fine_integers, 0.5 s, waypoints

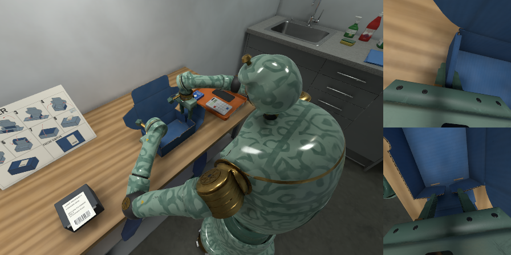R 527 -58 888, 1 1 -100, 100 -2 1, 50. L 555 176 827, 45 -1 -89, -3 -100 0, 9. Base. Camera 30 428 1551, 46 -49 -74, -72 -69 1
52744,-5836,88779,22448,21935,161,4964,55546,17646,82738,30518,-453,7344,870,0,0,0

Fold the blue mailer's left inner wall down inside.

52885,-5829,87808,22465,21984,111,5080,55671,17685,80805,30708,-381,7114,2356,-45,-18,2
